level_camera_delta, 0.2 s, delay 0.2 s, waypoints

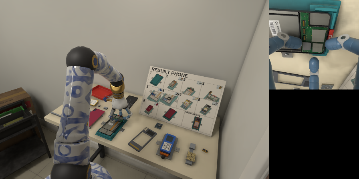R -66 636 749, 7 100 -4, 79 -3 61, 39, tips 0 -31 133, 25 15 132, -20 11 130. Base. Camera 1479, 1 51 86, 100 -2 0

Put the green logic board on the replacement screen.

R500496500500501500503t500498499i501501500m499500500 B500500500
